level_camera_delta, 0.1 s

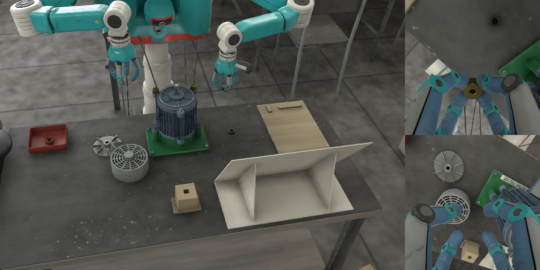R -223 828 1142, 0 100 0, 99 0 -12, 38, tips 0 -25 123, 26 0 123, 0 26 123, -25 0 123. L 117 960 1282, 0 100 -1, 25 -1 -97, 18, tips 0 16 123, 15 0 124, 0 -16 123, -16 0 123. Base. Camera 1118, 2 69 73, 100 -4 0

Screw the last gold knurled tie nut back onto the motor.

R452517482501502501499t500500500i500500500m500501500r500500500 L499447497500477500485t500495498i492500497m500508496r508500497 B500500500
